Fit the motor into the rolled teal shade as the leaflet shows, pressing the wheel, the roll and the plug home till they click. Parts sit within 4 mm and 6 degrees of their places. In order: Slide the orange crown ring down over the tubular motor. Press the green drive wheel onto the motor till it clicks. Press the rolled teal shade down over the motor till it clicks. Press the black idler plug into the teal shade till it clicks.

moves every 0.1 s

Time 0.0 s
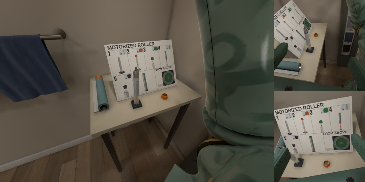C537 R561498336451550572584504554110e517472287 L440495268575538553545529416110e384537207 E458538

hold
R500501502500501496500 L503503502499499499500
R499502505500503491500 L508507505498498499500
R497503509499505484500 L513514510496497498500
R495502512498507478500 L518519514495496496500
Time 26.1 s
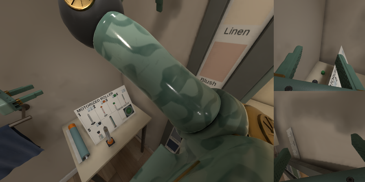C537 R529483367520572567560437550110e484497296 L381562336541509591590514458060e389568221 E458538

B502490521
R501499501499500500500 B503486532
L501499501499500500500 B504482541
B505478550
B506474558
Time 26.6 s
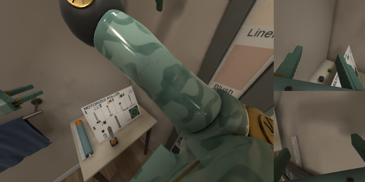C537 R529482367520572566560437550110e484497296 L381562336541509591590514458060e389568221 E458538

B507471566
B507469572
B508467577
B509465580
B510463583
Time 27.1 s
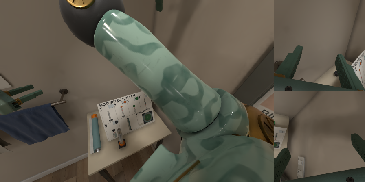C537 R529482367520572566560437550110e484497296 L381562336541509591590514458060e388568222 E458538

B509463583
B509464583
B509464582
B509466579
L500500500 B508467575
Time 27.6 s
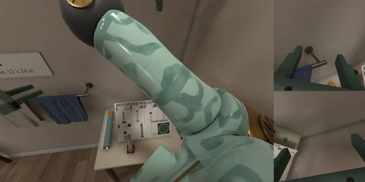C537 R529483367520572566560437550110e483497297 L381562336541509591590514458060e390568220 E458538

B508469570
B507472563
B506475556
B504479548
B503484538
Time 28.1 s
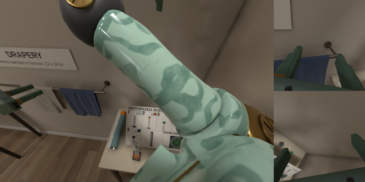C537 R529483367520572566560437550110e484497296 L381562336541509591590514458060e389568221 E458538

B503488528
B502492518
B501496508
hold
hold
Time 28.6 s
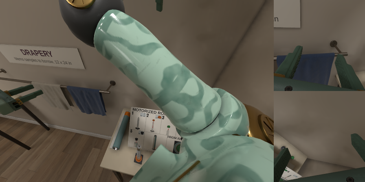C537 R529483367520572566560437550110e484497296 L381562336541509591590514458060e389568221 E458538

hold
hold
hold
hold
R502500500
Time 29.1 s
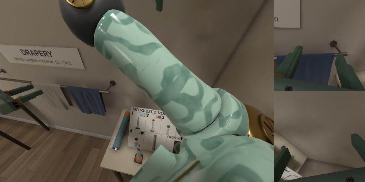C537 R529483367520572566560437550110e484497296 L381562336541509591590514458060e389568221 E458538

R506500502501501500500
R511500506502502499500e502506513
R517499509504502497500e503510521
R523499512505503496500e505514527
R527497513507503493500e507518532
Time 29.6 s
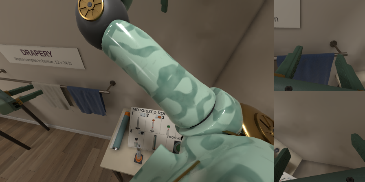C537 R536482370524568569559433545110e486500304 L381562336541509591590514458060e389568221 E458538

R530494513508504490500e510523537
R530490512510504486500e514528541
R528486511511504480500e517536543
R521481509511503474500e522542544
R510477508510501467500e528547544
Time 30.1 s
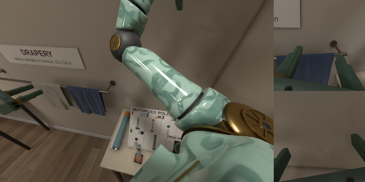C537 R550476376546544577537412528110e494516324 L381562336541509591590514458060e389568221 E458538

R496476508508499461500e532550540
R478478510506497454500e539554536 Le500499499
R458487513502495449500e544556531
R440502518497494444500e550554525
R425523524492492440500e557552519
